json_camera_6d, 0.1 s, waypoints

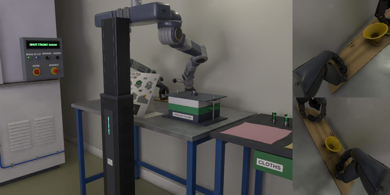R 314 34 2034, 1 99 17, 29 -17 94, 35, tips 15 21 125, 23 70 126, 6 72 126, -10 41 66, -22 40 59. L 145 5 2211, 1 99 16, -84 9 -53, 33, tips 15 -22 124, 24 -69 126, 6 -71 125, -10 -40 66, -22 -39 60. Base. Camera 1270, -1 -99 -17
{"right": {"position": [0.314, 0.034, 2.034], "rotation": [-0.957, -0.038, 0.288, 0.290, -0.166, 0.942], "gripper": 0.035, "thumb": [0.015, 0.021, 0.125], "index": [0.023, 0.070, 0.126], "middle": [0.006, 0.072, 0.126], "ring": [-0.010, 0.041, 0.066], "little": [-0.022, 0.040, 0.059]}, "left": {"position": [0.145, 0.005, 2.211], "rotation": [0.543, 0.133, -0.829, -0.840, 0.095, -0.535], "gripper": 0.033, "thumb": [0.015, -0.022, 0.124], "index": [0.024, -0.069, 0.126], "middle": [0.006, -0.071, 0.125], "ring": [-0.010, -0.040, 0.066], "little": [-0.022, -0.039, 0.060]}, "base": [0.000, 0.000, 0.000]}

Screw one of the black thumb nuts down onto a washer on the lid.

{"right": {"position": [0.315, 0.033, 2.034], "rotation": [-0.957, -0.038, 0.288, 0.291, -0.166, 0.942], "gripper": 0.030, "thumb": [0.015, 0.024, 0.125], "index": [0.023, 0.066, 0.126], "middle": [0.006, 0.067, 0.126], "ring": [-0.010, 0.041, 0.065], "little": [-0.021, 0.040, 0.058]}, "left": {"position": [0.145, 0.004, 2.211], "rotation": [0.543, 0.133, -0.829, -0.840, 0.095, -0.535], "gripper": 0.029, "thumb": [0.015, -0.025, 0.124], "index": [0.024, -0.065, 0.126], "middle": [0.006, -0.069, 0.125], "ring": [-0.010, -0.040, 0.066], "little": [-0.022, -0.039, 0.059]}, "base": [0.000, 0.000, 0.000]}
